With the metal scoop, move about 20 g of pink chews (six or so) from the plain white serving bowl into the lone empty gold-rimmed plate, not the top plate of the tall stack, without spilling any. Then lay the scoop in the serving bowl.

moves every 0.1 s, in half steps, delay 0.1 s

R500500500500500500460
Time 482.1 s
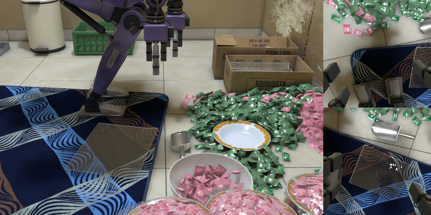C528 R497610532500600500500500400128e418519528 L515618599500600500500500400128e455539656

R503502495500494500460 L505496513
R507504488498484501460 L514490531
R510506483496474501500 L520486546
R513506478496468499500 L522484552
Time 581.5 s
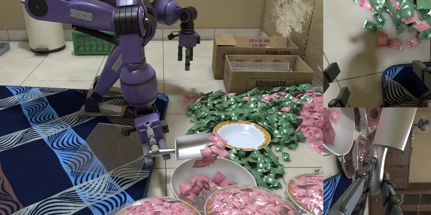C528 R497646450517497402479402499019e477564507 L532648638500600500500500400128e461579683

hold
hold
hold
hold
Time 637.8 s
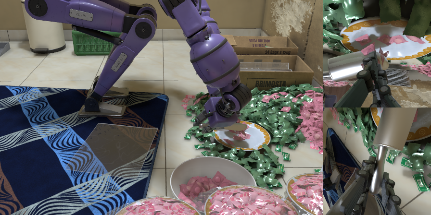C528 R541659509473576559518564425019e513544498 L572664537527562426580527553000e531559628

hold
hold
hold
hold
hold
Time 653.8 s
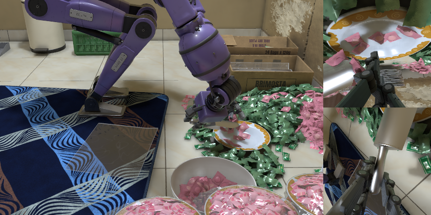C528 R532652504474577559516563424019e505534487 L575665534540566436577514562000e524560621

hold
hold
hold
hold
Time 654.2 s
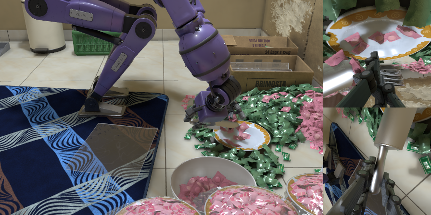C528 R532652505474576559516564425019e505534487 L575665534540566436577514562000e524560621

hold
hold
hold
hold
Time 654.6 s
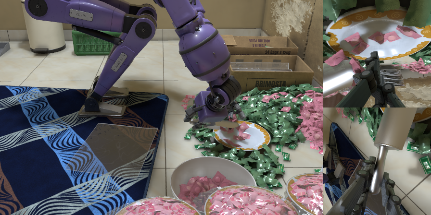C528 R532652505474576559516564425019e505534487 L575665534540566436577514562000e524560621

L500500500
hold
hold
hold
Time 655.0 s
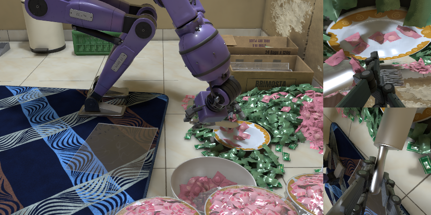C528 R532652505473576559516564425019e505534487 L575665534540565436577514562000e524560621

hold
hold
hold
hold
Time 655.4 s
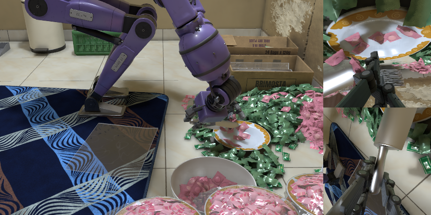C528 R532652505474576559516564425019e505534487 L575665534540565436577514562000e524560621

hold
hold
hold
hold
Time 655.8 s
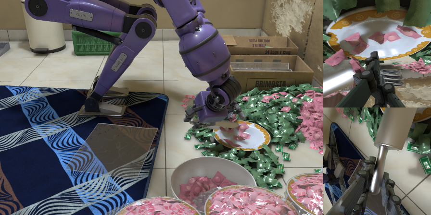C528 R532652505473576559516564425019e505534487 L575665534540565436577514562000e524560621

L501500502
L501498504
L500494506
L498492509
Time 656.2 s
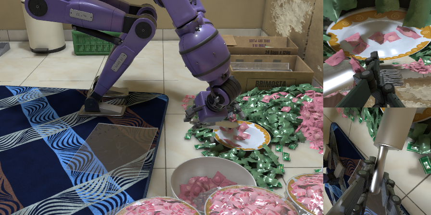C528 R532652505473576559517564425019e505534487 L575665534540566436577514563000e526560622

L500492515
L500492516
L498492517
L496490516
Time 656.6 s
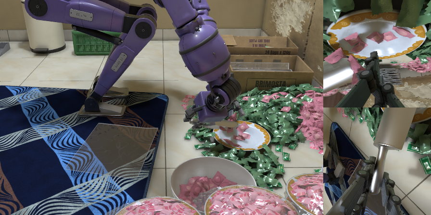C528 R531651505473576559517564425019e505534488 L575663537540566436577514563000e533557627

L498490517
L498492517
L497492513
L497492511
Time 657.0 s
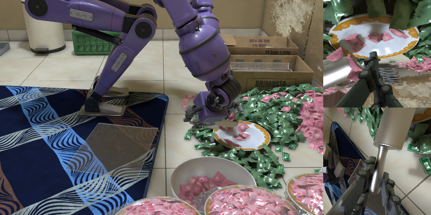C528 R531651505473576559517564425019e505534488 L575661541540566436577514563000e538555632

L498494509
hold
hold
L500500500
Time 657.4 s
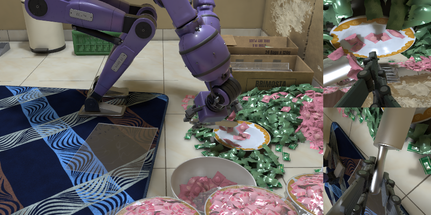C528 R532651505473576559517564425019e505534488 L574660543540566436577514563000e541553634

hold
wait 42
L501494502501504498510
R500500500 L500488506504512493515
R501502502501500498500 L500482508507520488500
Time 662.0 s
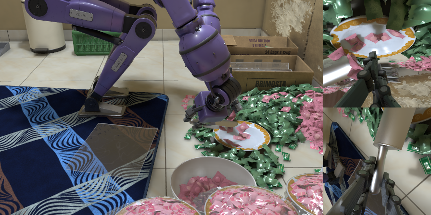C528 R532651505473576559517564425019e505534488 L574659543540566436578513562000e542553634

R501504504503500495500 L498482507509528485523
R501504504e506498500 L497480505510532483500
R501502504501500496500e503498497 L497482503512532482507
R503502503501500496500 L498486501512530482500
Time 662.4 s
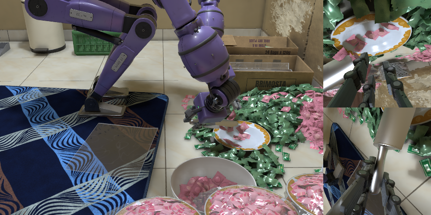C528 R532652505475576560518565426019e505535488 L574655544534566433589501546023e548547636

R501502504501500496500 L496488499510532483508e514486507
R501502504503500495500 L496488499510532483500e513488509
R501502504 L496490501512530482508e514480496
R502504506501500498500 L497490497512530482500
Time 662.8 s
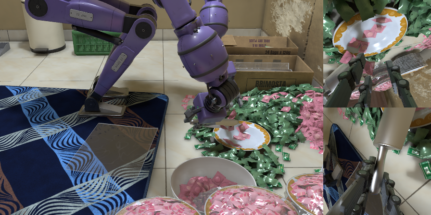C528 R532653506477576560521565426019e505535487 L573653544527567431596485523038e551543637

R503504503501500496500 L499492496512532482500
R503502503 L497492495512532482500e510480489
R501502504503500495500 L495492495512532482500e508482490
R501504504 L495494495512530484500e506480484
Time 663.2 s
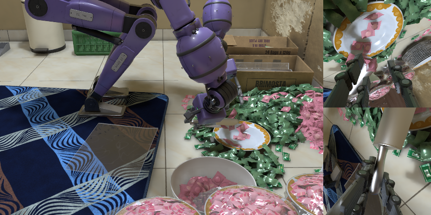C528 R532654507479576561522565427019e504536488 L572651544520570432596471498045e554538634

R501504502501500498500 L497494495514530484500
R502502506501500496500 L497496495514530484500
R502502506503500495500 L498496494512532484500
R501504504 L497498495512532484500
